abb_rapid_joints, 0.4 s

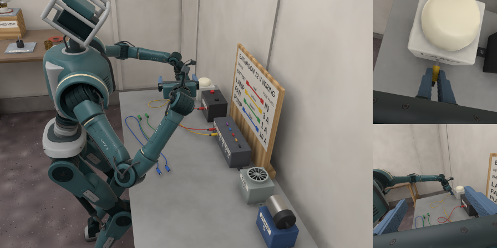R joints 33 44 12 111 -53 84 -35, 389 -222 412, 12 99 -7, 99 -11 5, 110. L joints 56 54 -62 86 -120 66 30, 580 346 53, 42 -2 -91, 1 -100 2, 11. Torso joints 383. Base. Camera 167 -1312 957, 19 81 -56, 98 -21 3
T_ROB_R: MoveAbsJ [33.3,43.7,12.0,111.0,-53.3,83.6,-35.0], vmax, fine, tool0;
T_ROB_R: g_MoveTo 110.0;
T_ROB_L: MoveAbsJ [56.0,54.1,-61.6,86.0,-120.2,66.0,30.5], vmax, fine, tool0;
T_ROB_L: g_MoveTo 11.5;
Set_torso [383.4];
Set_base [0.0,0.0,0.0];

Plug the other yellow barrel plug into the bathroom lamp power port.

T_ROB_R: MoveAbsJ [33.3,43.6,11.9,110.8,-53.4,83.6,-35.1], vmax, fine, tool0;
T_ROB_L: MoveAbsJ [56.8,52.5,-61.7,83.3,-120.1,66.0,29.2], vmax, fine, tool0;
T_ROB_L: g_MoveTo 0.1;
